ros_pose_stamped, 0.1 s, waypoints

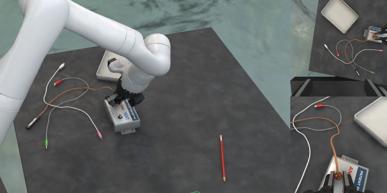R 545 -176 909, -9 50 -86, 99 17 0, 15. L 458 39 1180, 0 0 -100, 0 -100 0, 85. Camera 37 -1129 1903, 40 63 -67, 86 -51 4
right_pose: {position: {x: 0.5446, y: -0.1758, z: 0.9093}, orientation: {x: -0.623, y: -0.737, z: -0.167, w: 0.201}}
right_gripper: {position: 0.0147}
left_pose: {position: {x: 0.4582, y: 0.0392, z: 1.1797}, orientation: {x: 1.000, y: 0.000, z: 0.000, w: 0.001}}
left_gripper: {position: 0.0854}

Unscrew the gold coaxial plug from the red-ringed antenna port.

right_pose: {position: {x: 0.5390, y: -0.1756, z: 0.9099}, orientation: {x: -0.767, y: -0.586, z: -0.208, w: 0.159}}
left_pose: {position: {x: 0.4582, y: 0.0393, z: 1.1797}, orientation: {x: 1.000, y: 0.000, z: 0.000, w: 0.000}}
